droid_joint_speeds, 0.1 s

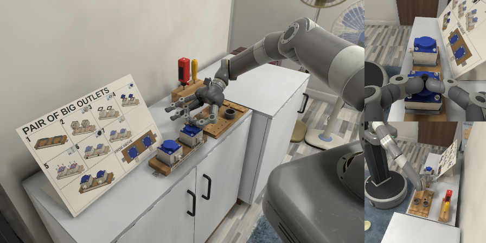R joints 22 86 30 49 -20 110 -79, 637 99 104, -45 76 -47, 86 51 0, 2, tips 0 -14 158, 30 106 171, 0 11 161, -30 105 171. Torso joints 780. Base. Camera -88 411 674, 76 -29 -58, -36 -93 -1

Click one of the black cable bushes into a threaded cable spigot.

[-0.01, 0.02, 0.00, -0.03, -0.01, 0.01, -0.01, 1.00, 0.000, -0.014, -0.002, 0.000, -0.011, 0.001, 0.000, 0.015, 0.006, 0.000, 0.000, 0.000, 0.000, 0.000, 0.000, 0.00]
